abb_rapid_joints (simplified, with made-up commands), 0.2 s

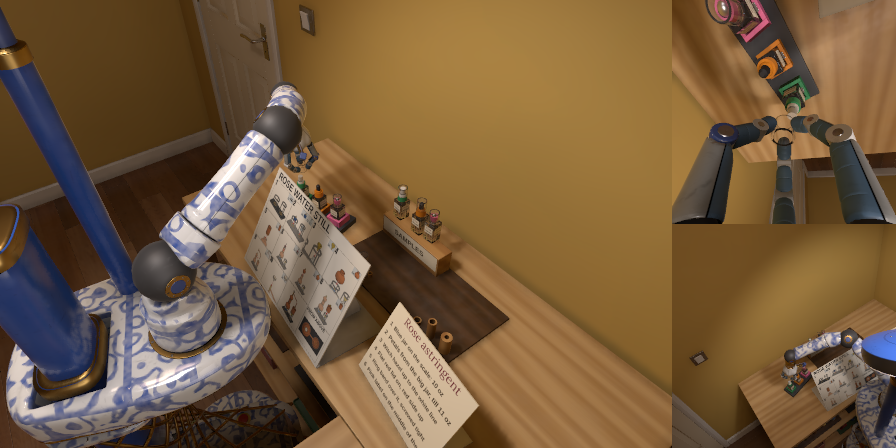R joints -24 60 55 75 -56 61 -66, 424 494 170, 12 15 -98, -87 50 -4, 21, tips 0 -18 146, 15 9 146, -17 10 146. Torso joints 571. Base. Camera 217 -645 978, 19 71 -68, 96 -29 -4
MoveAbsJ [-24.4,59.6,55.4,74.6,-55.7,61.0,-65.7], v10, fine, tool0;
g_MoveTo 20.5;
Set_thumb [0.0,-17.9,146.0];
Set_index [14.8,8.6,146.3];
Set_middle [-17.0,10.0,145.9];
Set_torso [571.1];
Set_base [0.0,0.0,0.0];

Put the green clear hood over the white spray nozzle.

MoveAbsJ [-27.1,62.5,54.6,71.3,-56.0,62.2,-68.4], v150, fine, tool0;
g_MoveTo 5.6;
Set_thumb [0.0,-4.1,139.2];
Set_index [-4.0,-2.0,135.0];
Set_middle [1.6,-0.5,135.6];
